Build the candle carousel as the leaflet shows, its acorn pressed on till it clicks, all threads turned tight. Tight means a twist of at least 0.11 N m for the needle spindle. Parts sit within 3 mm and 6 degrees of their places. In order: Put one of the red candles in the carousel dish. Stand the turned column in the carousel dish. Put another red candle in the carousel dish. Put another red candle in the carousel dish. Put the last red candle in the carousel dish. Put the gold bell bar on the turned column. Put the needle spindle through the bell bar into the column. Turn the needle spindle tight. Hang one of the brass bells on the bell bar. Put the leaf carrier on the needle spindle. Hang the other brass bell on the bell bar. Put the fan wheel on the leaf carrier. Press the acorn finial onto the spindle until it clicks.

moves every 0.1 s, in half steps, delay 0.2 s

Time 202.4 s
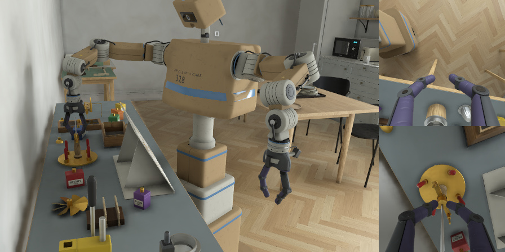C519 R376638613500600500595500469015t500485645i500516646e397549660 L565632469500600500553500415026t500522646i500479646e589544515

R501498503498620499500
R502498504500624500500e502500492
R502498504501624498500e500500491
R501498503500624500500e499500493
R501498503500624500500e499500493
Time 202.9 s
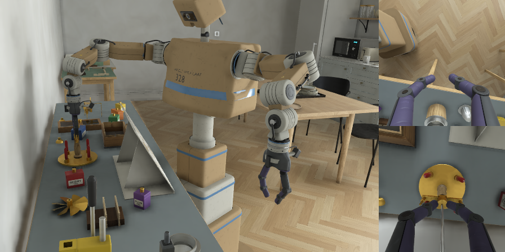C519 R376638613500600500527500404015t500485645i500516646e397549660 L565632470500600500553500415026t500522646i500479646e589544514

R501498503498622499500e503500495
R501498503498622499500
R501498503500620500500e499510495
R501498503500614500500t500516493i500478490e504504493
R501498503500572500500t500505498i500492497
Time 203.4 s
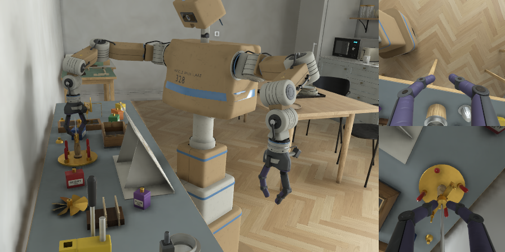C519 R377638614500600500425500433015t500485645i500516646e397550660 L565632469500600500553500415026t500522646i500479646e589544515

Rt500499500i500501500
R501498503500506500500t500497500i500503500
Rt500497500i500503500
hold
Ri500501500
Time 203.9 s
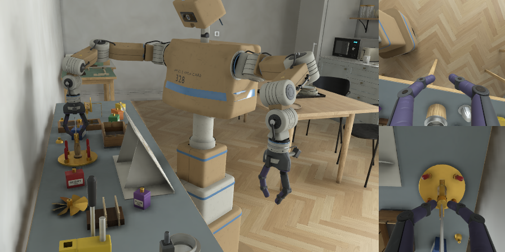C519 R377638613500600500404500471022t500481646i500519646e397550659 L565632469500600500553500415026t500522646i500479646e589544515

Rt500498500i500501500
R500498504498492499500
R500492504498454499500i500501500
R501486503499412502500t500499500i500501501e503476495
R502488501499390502500e506472490
R501492503500386500500
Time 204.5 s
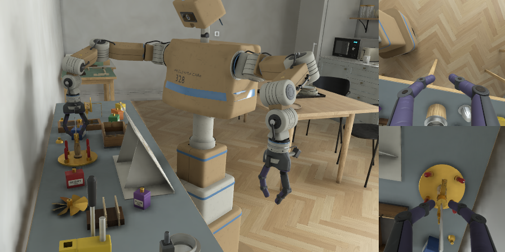C519 R376638613501600500413500451025t500479646i500520646e397550660 L565632469500600500553500415026t500522646i500479646e589544515

R501496503500384500500
R501498503500386500500
R502498504500388500500
R502498504500384500500e501502494
R501498505500386500500
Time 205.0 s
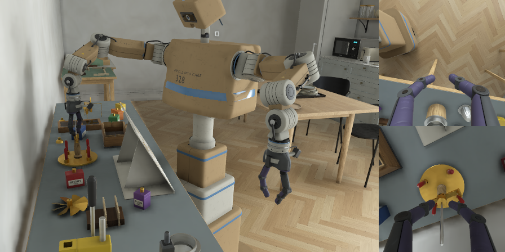C519 R377637613500600500507500400026t500478646i500521647e398543658 L565632469500600500553500415026t500522646i500479646e589544515

R500498504500386500500e500506496
R501498503500386500500
R501500503500388500500e501504494
R501498503499388502500e501506494
R500498504500384500500
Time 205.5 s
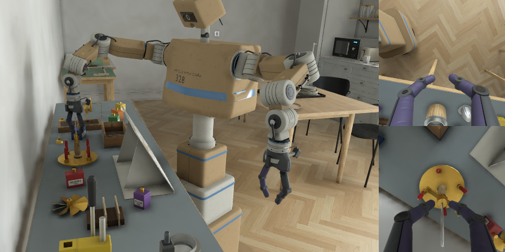C519 R377637613500600500589500455026t500478646i500521647e398543658 L565632469500600500553500415026t500522646i500479646e589544515

R501496503500386500500e501502494
R501496503500384500500
R500500504500386500500e501506494
R501498503497384501500
R502498504498388499500e500504500
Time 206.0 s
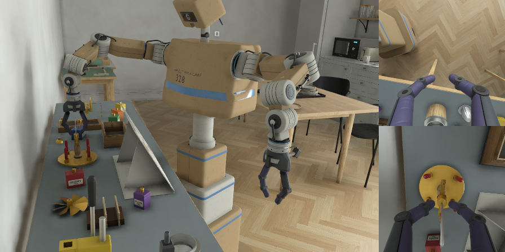C519 R376637613500600500584500554026t500478646i500521647e398543658 L565632469500600500553500415026t500522646i500479646e589544515

R501496503500386500500
R501498503500386500500e500504496
R501496503499384502500e499504497
R500500504499384502500
R501500503500386500500e501504494
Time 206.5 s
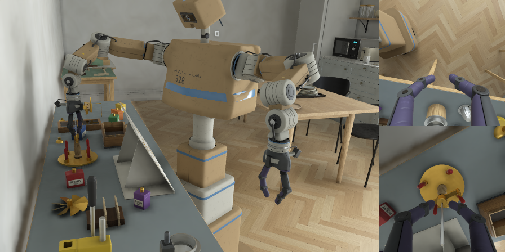C519 R377637613500600500497500600026t500478646i500521647e398543659 L565632469500600500553500415026t500522646i500479646e589544515

R501504503500384500500
R501510503500394500500t500504500i500495500
R501508503500430500500
Rt500504500i500494500
Rt500504500i500494500
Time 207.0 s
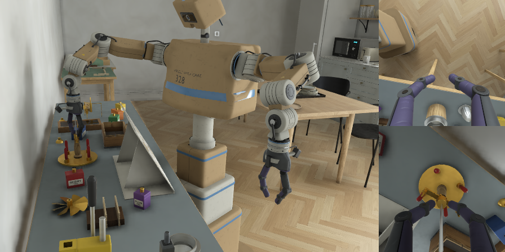C519 R377639613500600500419500559021t500481646i500518647e398543658 L565632469500600500553500415026t500522646i500479646e589544515

Rt500503499i500494498
Rt500511495i500482492
Rt500519491i500472485
Rt500521490i500470483
Ri500470484
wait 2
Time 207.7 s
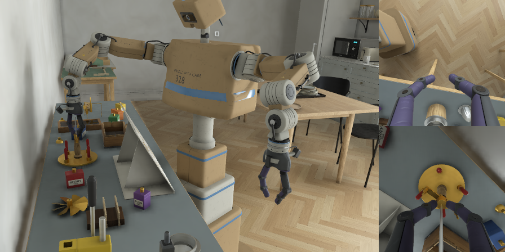C519 R376639613500600500419500558015t500483645i500515646e398543658 L565632469500600500553500415026t500522646i500479646e589544515

R501496503498540499500t500524488i500465480
R501496503498582499500t500525488i500464479
R502496504500602500500
R502496504500606500500
R501498503500604500500
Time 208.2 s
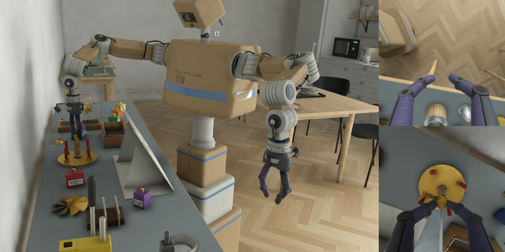C519 R377639613501600499445501584014t500484645i500515646e398544659 L565632469500600500553500415026t500522646i500479646e589544515

R501496503500604500500
R501496503500604500500
R501498503500604500500e501512494
R501498503500606500500
R501496503500606500500e502500492
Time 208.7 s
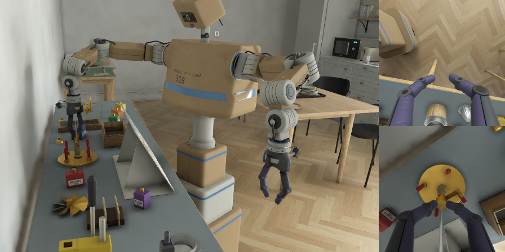C519 R377639613500600500544500590014t500484645i500515646e397549660 L565632469500600500553500415026t500522646i500479646e589544515

R501498503498604499500
R501498503500598500500e499496493
R501496503500574500500
R501496503500546500500
R501498503498532499500
